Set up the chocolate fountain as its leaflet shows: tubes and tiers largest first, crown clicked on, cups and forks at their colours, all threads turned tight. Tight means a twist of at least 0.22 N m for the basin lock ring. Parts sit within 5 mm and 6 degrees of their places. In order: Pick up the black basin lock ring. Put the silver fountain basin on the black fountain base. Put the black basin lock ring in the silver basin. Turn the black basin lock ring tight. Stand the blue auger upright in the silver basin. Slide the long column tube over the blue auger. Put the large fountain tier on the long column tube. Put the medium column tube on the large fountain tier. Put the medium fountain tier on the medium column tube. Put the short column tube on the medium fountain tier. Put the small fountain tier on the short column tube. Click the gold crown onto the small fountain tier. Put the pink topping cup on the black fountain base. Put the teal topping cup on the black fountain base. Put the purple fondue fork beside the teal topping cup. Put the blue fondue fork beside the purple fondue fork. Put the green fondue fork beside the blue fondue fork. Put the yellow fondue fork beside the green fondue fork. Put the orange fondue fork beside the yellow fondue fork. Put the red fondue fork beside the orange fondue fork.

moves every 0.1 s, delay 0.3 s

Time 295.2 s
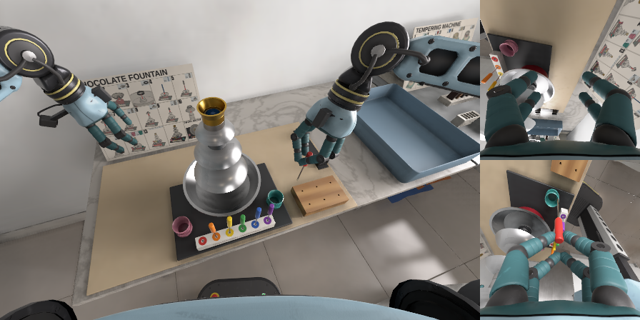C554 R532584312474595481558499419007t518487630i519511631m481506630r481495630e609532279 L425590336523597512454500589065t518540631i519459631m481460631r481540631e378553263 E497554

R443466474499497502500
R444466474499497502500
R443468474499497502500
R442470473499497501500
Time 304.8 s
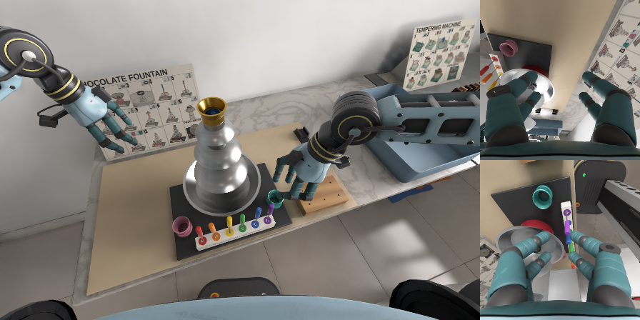C554 R532605309468595497506499400028t518478631i519522631m481522631r481478631e615536273 L425590336523597512454500589065t518540631i519459631m481460631r481540631e378553263 E497554

R547505550501520497500
R544504546501518497500
R540503542501516497500
R533502535501514498500
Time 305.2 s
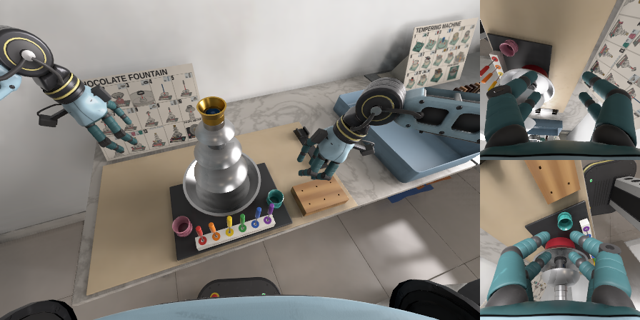C554 R549607325471596503483499401028t518478631i519522631m481522631r481478631e618540269 L425590336523597512454500589065t518540631i519459631m481460631r481540631e378553263 E497554

R525502527500511498500
R516502516
R508501508
R503500502501501499500
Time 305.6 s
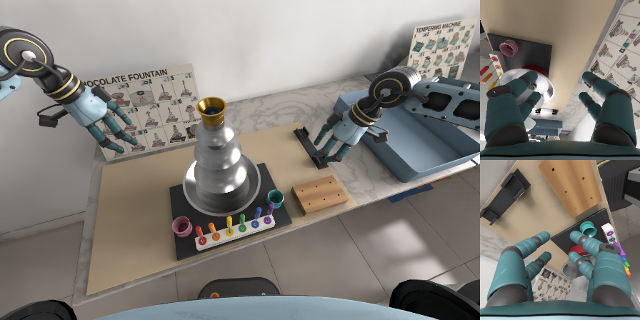C554 R561608338474596508466499406028t518478631i519522631m481522631r481478631e617541271 L425590336523597512454500589065t518540631i519459631m481460631r481540631e378553263 E497554

hold
hold
hold
hold
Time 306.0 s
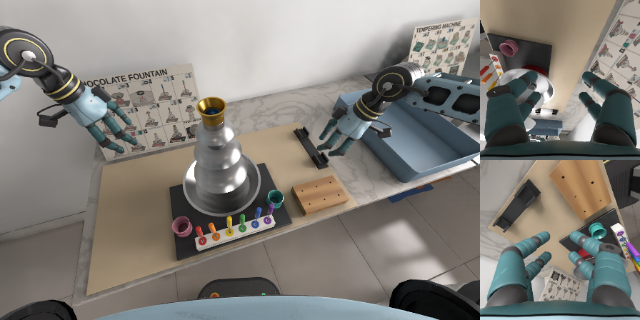C554 R564608342475596509462499407028t518478631i519522631m481522631r481478631e617541272 L425590336523597512454500589065t518540631i519459631m481460631r481540631e378553263 E497554

hold
R499500499
hold
hold
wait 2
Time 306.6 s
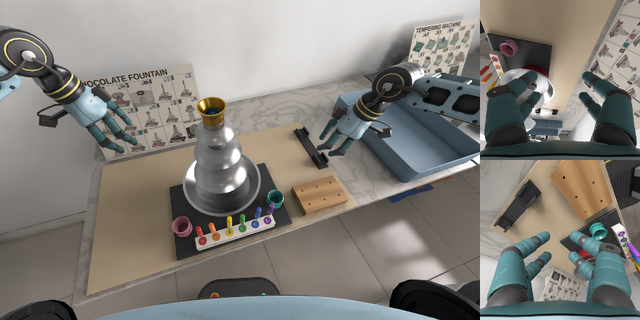C554 R564608342476597510462500407028t518478631i519522631m481522631r481478631e617541272 L425590336523597512454500589065t518540631i519459631m481460631r481540631e378553263 E497554

hold
hold
hold
hold
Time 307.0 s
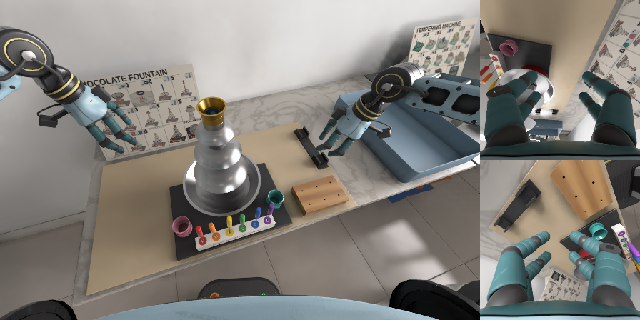C554 R564608342476597510462500407028t518478631i519522631m481522631r481478631e617541272 L425590336523597512454500589065t518540631i519459631m481460631r481540631e378553263 E497554

hold
hold
hold
hold
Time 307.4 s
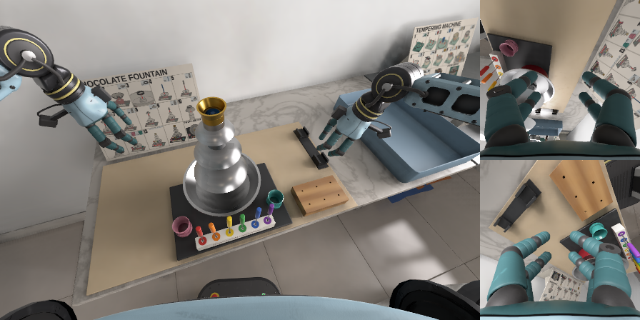C554 R564608342476597510462500407028t518478631i519522631m481522631r481478631e617541272 L425590336523597512454500589065t518540631i519459631m481460631r481540631e378553263 E497554

done
